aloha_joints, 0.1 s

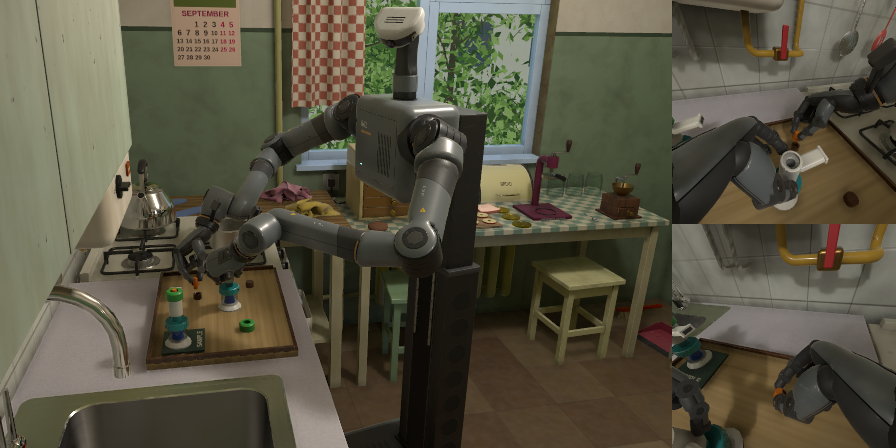R joints 41 53 -65 102 38 -38 97, 606 -73 75, -5 63 -78, 96 -19 -21, 0, tips 16 36 123, 24 58 124, 6 45 63, -14 42 56. L joints 31 45 -46 108 61 -49 50, 543 19 111, -29 -56 -78, -94 30 14, 15, tips 15 -23 123, 25 -66 125, 6 -45 63, -14 -43 57. Torso joints 808. Camera 864 1374 726, -39 -86 -33, -91 41 2
[0.537, 0.791, -0.809, 1.892, 1.061, -0.847, 0.865, 0.16, 0.015, -0.023, 0.123, 0.025, -0.066, 0.125, 0.006, -0.045, 0.063, -0.014, -0.043, 0.057, 0.711, 0.925, -1.142, 1.777, 0.669, -0.663, 1.691, 0.00, 0.016, 0.036, 0.123, 0.024, 0.058, 0.124, 0.006, 0.045, 0.063, -0.014, 0.042, 0.056, 0.808]

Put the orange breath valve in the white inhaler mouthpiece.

[0.543, 0.805, -0.796, 1.898, 1.084, -0.856, 0.856, 0.27, 0.016, -0.016, 0.123, 0.026, -0.075, 0.125, 0.006, -0.043, 0.069, -0.014, -0.041, 0.062, 0.746, 0.924, -1.108, 1.830, 0.677, -0.755, 1.738, 0.00, 0.020, 0.049, 0.119, 0.023, 0.045, 0.119, 0.006, 0.045, 0.063, -0.013, 0.043, 0.056, 0.808]
